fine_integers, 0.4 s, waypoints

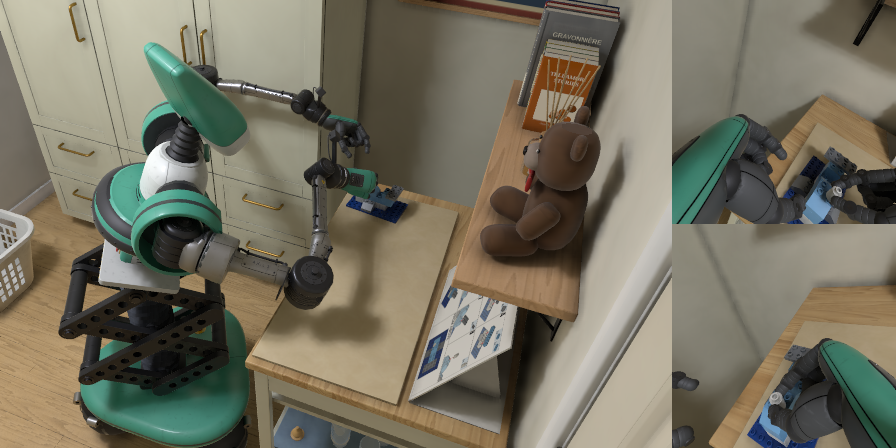R 613 105 98, 31 69 -65, 91 -41 0, 4, tips 15 33 124, 16 58 125, 6 45 63, -10 43 56, -22 42 51. L 607 202 133, 21 -80 -56, -96 -26 1, 28, tips 15 -17 124, 15 -76 125, 7 -44 74, -10 -40 66, -21 -39 60. Base. Camera 219 -1163 1057, 18 74 -65, 98 -20 5
61252,10504,9799,-21019,-13606,-9655,365,1534,3274,12391,1645,5758,12550,648,4518,6287,-1037,4270,5602,-2204,4216,5109,60739,20215,13346,18817,-14289,9845,2792,1496,-1708,12446,1496,-7607,12507,660,-4391,7412,-977,-4028,6566,-2104,-3882,5958,0,0,0

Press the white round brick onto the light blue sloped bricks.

61283,10462,9190,-21023,-13600,-9649,0,1705,4854,11892,1888,4138,11939,646,4521,6280,-1057,4299,5578,-2168,4216,5120,60751,20186,13356,18817,-14291,9842,2817,1524,-1685,12451,1494,-7607,12509,661,-4393,7424,-982,-4013,6536,-2158,-3887,5987,-1,-2,-1
